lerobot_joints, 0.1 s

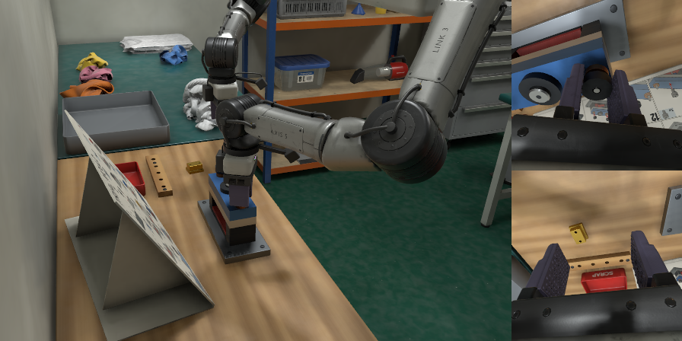R joints 7 56 -50 124 39 -82 63, 284 -277 166, 0 0 -100, 13 99 0, 70. L joints 36 20 -77 96 39 -86 37, 378 35 128, 0 0 -100, 57 82 0, 29. Torso joints 577. Base. Camera 746 820 633, -40 -79 -46, -89 45 2
{"right_j1.pos": 7.4, "right_j2.pos": 55.7, "right_j3.pos": -50.1, "right_j4.pos": 124.1, "right_j5.pos": 38.9, "right_j6.pos": -82.2, "right_j7.pos": 63.3, "right_grip.pos": 74, "left_j1.pos": 35.9, "left_j2.pos": 20.3, "left_j3.pos": -77.4, "left_j4.pos": 96.2, "left_j5.pos": 39.3, "left_j6.pos": -86.4, "left_j7.pos": 36.7, "left_grip.pos": 31, "t1.pos": 576.8, "forward.pos": 0.0, "left.pos": 0.0, "turn_left.pos": 0.0}

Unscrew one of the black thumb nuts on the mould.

{"right_j1.pos": 7.4, "right_j2.pos": 55.7, "right_j3.pos": -50.0, "right_j4.pos": 124.1, "right_j5.pos": 38.9, "right_j6.pos": -82.2, "right_j7.pos": 63.3, "right_grip.pos": 74, "left_j1.pos": 30.4, "left_j2.pos": 18.6, "left_j3.pos": -70.0, "left_j4.pos": 96.2, "left_j5.pos": 34.8, "left_j6.pos": -90.1, "left_j7.pos": 60.9, "left_grip.pos": 21, "t1.pos": 576.6, "forward.pos": 0.0, "left.pos": 0.0, "turn_left.pos": 0.0}
